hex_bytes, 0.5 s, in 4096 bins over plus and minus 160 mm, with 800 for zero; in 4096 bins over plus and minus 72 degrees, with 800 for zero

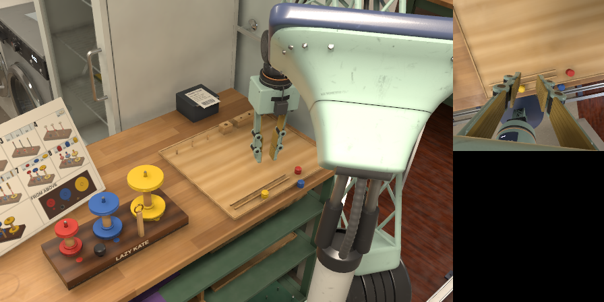R 151 882 1127, -2 100 -1, 95 2 31, 37. Base. Camera 1012, 2 62 79, 100 -4 0

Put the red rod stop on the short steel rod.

884D1B9D57FD8026A4CAE800800800
